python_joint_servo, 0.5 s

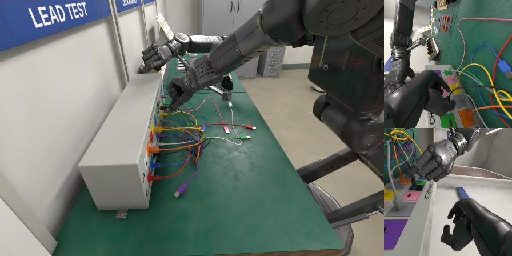R joints 79 34 -65 67 135 -30 -120, 728 -100 194, 84 34 -42, -17 91 38, 6, tips 17 32 106, 18 62 108, 6 43 74, -10 40 66, -21 39 59. L joints 123 11 -141 87 27 -1 46, 623 -12 94, 64 0 -77, 0 100 0, 12, tips 15 -28 124, 15 -65 126, 6 -44 74, -10 -41 66, -22 -39 60. Torso joints 223. Base. Camera 572 622 431, -2 -83 -56, -100 4 -2
right.servo_j([1.373, 0.588, -1.143, 1.161, 2.348, -0.521, -2.093])
right.gripper.move(0.006)
right.move_thumb(0.017, 0.032, 0.106)
right.move_index(0.018, 0.062, 0.108)
right.move_middle(0.006, 0.043, 0.074)
right.move_ring(-0.010, 0.040, 0.066)
right.move_little(-0.021, 0.039, 0.059)
left.servo_j([2.147, 0.193, -2.456, 1.516, 0.480, -0.010, 0.795])
left.gripper.move(0.012)
left.move_thumb(0.015, -0.028, 0.124)
left.move_index(0.015, -0.065, 0.126)
left.move_middle(0.006, -0.044, 0.074)
left.move_ring(-0.010, -0.041, 0.066)
left.move_little(-0.022, -0.039, 0.060)
torso.move(0.223)
base.move(0.000, 0.000, 0.000)

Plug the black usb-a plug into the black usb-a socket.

right.move_thumb(0.017, 0.031, 0.107)
right.move_middle(0.006, 0.043, 0.073)
left.servo_j([2.150, 0.186, -2.467, 1.496, 0.484, 0.009, 0.799])
left.gripper.move(0.000)
left.move_thumb(0.015, -0.038, 0.124)
left.move_index(0.017, -0.052, 0.126)
left.move_little(-0.021, -0.039, 0.060)
